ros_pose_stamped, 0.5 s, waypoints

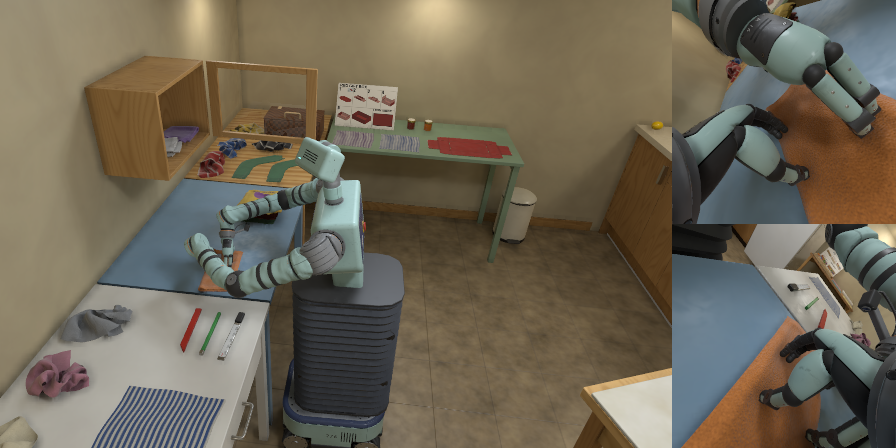R 467 -81 18, -1 3 -100, -10 99 3, 54, tips 13 6 104, 17 72 105, 3 73 105. L 548 -73 18, 1 -4 -100, -10 99 -4, 54, tips 13 -5 104, 17 -73 105, 4 -72 105. Base. Camera -15 1445 1227, 3 -84 -54, -100 -7 5
right_pose: {position: {x: 0.4673, y: -0.0808, z: 0.0180}, orientation: {x: 0.051, y: -0.999, z: -0.015, w: 0.002}}
right_gripper: {position: 0.0541}
right_thumb: {thumb_x: 0.0126, thumb_y: 0.0060, thumb_z: 0.1039}
right_index: {index_x: 0.0175, index_y: 0.0724, index_z: 0.1052}
right_middle: {middle_x: 0.0034, middle_y: 0.0730, middle_z: 0.1050}
left_pose: {position: {x: 0.5485, y: -0.0730, z: 0.0184}, orientation: {x: -0.050, y: 0.999, z: -0.019, w: 0.002}}
left_gripper: {position: 0.0544}
left_thumb: {thumb_x: 0.0128, thumb_y: -0.0055, thumb_z: 0.1042}
left_index: {index_x: 0.0175, index_y: -0.0728, index_z: 0.1052}
left_middle: {middle_x: 0.0035, middle_y: -0.0723, middle_z: 0.1054}
base: {forward: 0.0000, left: 0.0000, turn_left: 0.000}

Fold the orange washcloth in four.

right_pose: {position: {x: 0.4672, y: -0.0805, z: 0.0137}, orientation: {x: 0.051, y: -0.999, z: -0.016, w: 0.002}}
right_gripper: {position: 0.0542}
right_thumb: {thumb_x: 0.0134, thumb_y: 0.0067, thumb_z: 0.1037}
right_index: {index_x: 0.0185, index_y: 0.0733, index_z: 0.1052}
left_pose: {position: {x: 0.5479, y: -0.0725, z: 0.0152}, orientation: {x: -0.050, y: 0.999, z: -0.019, w: 0.001}}
left_gripper: {position: 0.0537}
left_thumb: {thumb_x: 0.0128, thumb_y: -0.0061, thumb_z: 0.1042}
left_index: {index_x: 0.0184, index_y: -0.0719, index_z: 0.1052}
left_middle: {middle_x: 0.0035, middle_y: -0.0733, middle_z: 0.1054}
base: {forward: -0.0002, left: 0.0003, turn_left: 0.000}
